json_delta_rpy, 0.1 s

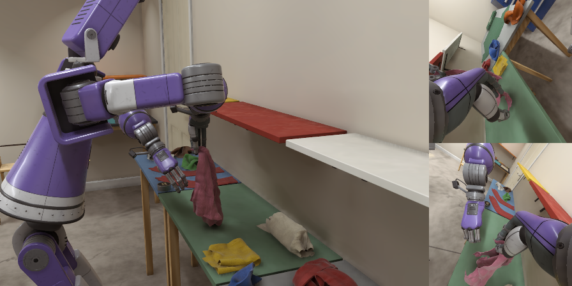R 386 20 279, 0 1 -100, 24 97 1, 0, tips 14 40 123, 21 53 125, 4 54 124, -12 49 121. L 336 107 134, 45 0 -89, -6 100 -3, 40, tips 15 -19 124, 21 -75 126, 4 -74 125, -13 -75 122. Base. Camera 17 -1287 605, 31 93 -22, 95 -32 -2

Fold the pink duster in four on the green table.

{"left": {"position": {"x": -0.8, "y": -11.7, "z": -3.4}, "rotation": {"roll": 0.1, "pitch": -1.0, "yaw": -0.2}, "grip": 0.41}}
